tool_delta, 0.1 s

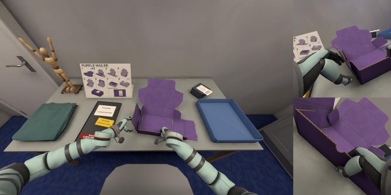R 100 672 261, -17 98 -3, 9 4 100, 0, tips 13 32 103, 18 41 103, 3 41 102. L -92 593 292, 55 82 16, -10 26 -96, 47, tips 13 -10 104, 18 -69 105, 4 -69 105. Base. Head 0 45. Camera 685, 0 74 67, 100 0 0

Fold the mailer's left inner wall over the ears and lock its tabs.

R498498509501500500500t503522489i498486492m501494498 L510491497498495518506t500503500i501496500m500497500 B500500500 E500501
